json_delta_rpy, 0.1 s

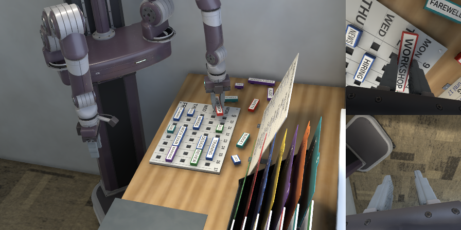R 317 -188 78, 0 0 -100, 90 -43 0, 42. L 261 330 55, -1 1 -100, 35 94 1, 24. Base. Camera 1584 -374 1106, -75 29 -59, 41 91 -8

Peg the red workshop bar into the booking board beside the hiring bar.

{"left": {"position": {"x": 7.0, "y": -12.9, "z": -3.7}, "rotation": {"roll": 0.0, "pitch": 0.0, "yaw": -5.4}, "grip": 0.00}}
